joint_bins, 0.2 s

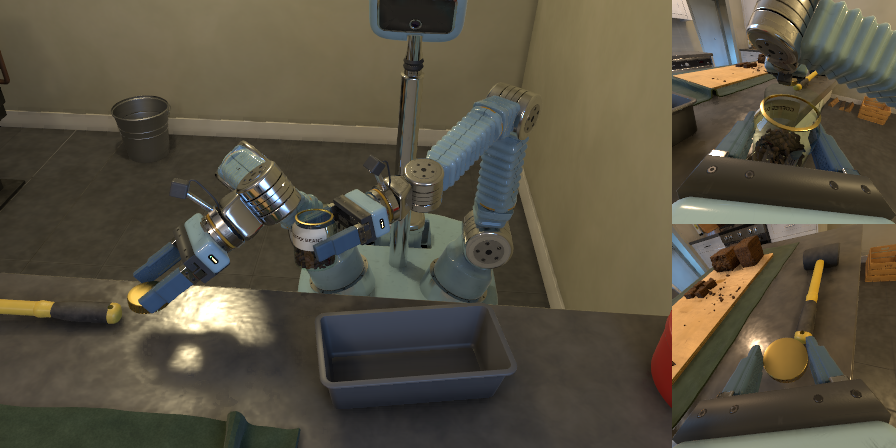R joints 13 29 52 59 -102 96 -103, 619 -382 983, 44 -75 -50, -89 -45 -10, 60. L joints 89 -17 124 102 92 19 73, 481 -162 981, 57 -80 -15, -82 -55 -17, 73. Torso joints 254. Camera 1254 -51 1585, -80 -7 -59, -9 100 0

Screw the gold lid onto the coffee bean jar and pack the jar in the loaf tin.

161 96 147 161 156 99 129 127 132 103 123 117 168 140 90 157 128
